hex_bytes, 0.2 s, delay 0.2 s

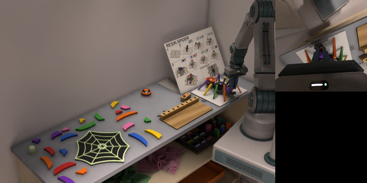R 521 1029 1851, 0 100 1, -93 0 -38, 10. Base. Camera 1108, 0 50 87, 100 0 0

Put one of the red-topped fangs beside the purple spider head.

8007FF833800800800FFF800800800
